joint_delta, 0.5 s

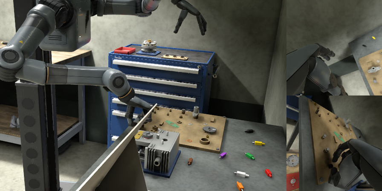R joints -22 59 -11 127 43 -46 -7, 429 -316 25, 7 -11 -99, 81 59 -1, 5, tips 17 31 107, 25 61 109, 6 44 75, -13 40 67. L joints 80 39 -57 104 55 -95 74, 606 -12 363, 0 0 -100, -100 0 0, 96, tips 17 13 122, 29 -106 123, 6 -107 125, -18 -107 121. Torso joints 745. Base. Camera 523 -1417 522, -7 95 -32, 99 9 4

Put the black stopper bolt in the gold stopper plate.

R502489490490484505504498t500503500i500498500m500500499r500500500 B500500500
